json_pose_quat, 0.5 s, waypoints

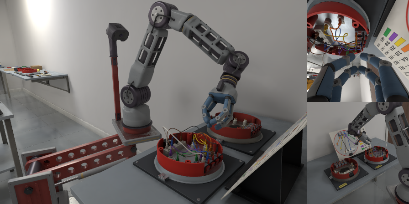R 433 -513 158, -62 -33 -72, 44 -90 4, 10, tips 18 -13 146, 18 13 147, -18 8 146, -18 -8 147. Base. Camera 23 -1037 414, 34 90 -27, 93 -36 -2
{"arm": {"position": [0.433, -0.513, 0.158], "rotation": [0.102, 0.904, 0.200, -0.363], "gripper": 0.010, "thumb": [0.018, -0.013, 0.146], "index": [0.018, 0.013, 0.147], "middle": [-0.018, 0.008, 0.146], "ring": [-0.018, -0.008, 0.147]}, "base": [0.000, 0.000, 0.000]}

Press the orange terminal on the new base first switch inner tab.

{"arm": {"position": [0.439, -0.513, 0.100], "rotation": [0.118, 0.903, 0.206, -0.359]}}
